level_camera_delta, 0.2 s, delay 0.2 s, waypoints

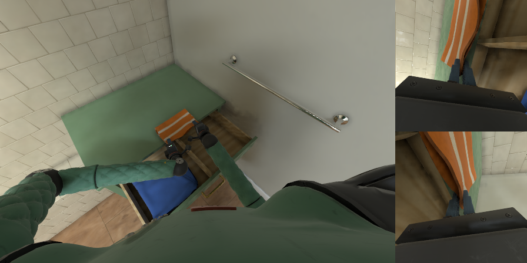R -18 773 582, -41 33 85, -23 -94 26, 11. L -164 774 452, -36 32 87, 23 94 -25, 8. Base. Camera 1606, 0 83 56, 100 0 0

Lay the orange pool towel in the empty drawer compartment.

R505470495490500491496 L505469495489500491497 B500500500
